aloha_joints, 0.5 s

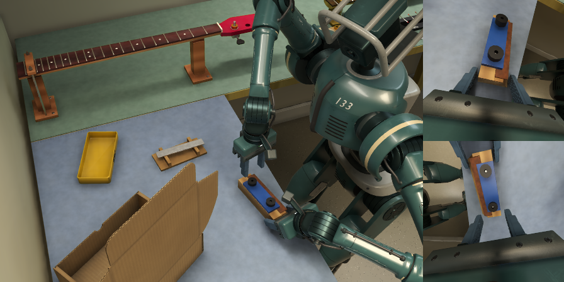R joints 146 -7 -131 99 -26 55 136, 364 47 115, 0 1 -100, 97 26 0, 47. L joints 8 69 -17 134 98 -59 -35, 329 161 20, 13 -73 -67, -98 -22 5, 67. Torso joints 382. Base. Camera 772 829 1116, -24 -66 -72, -94 35 -1
[0.144, 1.209, -0.300, 2.336, 1.703, -1.030, -0.617, 0.61, 2.541, -0.123, -2.286, 1.733, -0.452, 0.951, 2.376, 0.42, 0.382, 0.000, 0.000, 0.000]

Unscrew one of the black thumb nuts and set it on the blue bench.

[0.142, 1.209, -0.298, 2.335, 1.707, -1.029, -0.619, 0.53, 2.541, -0.123, -2.286, 1.733, -0.452, 0.952, 2.376, 0.42, 0.382, 0.000, 0.000, 0.000]
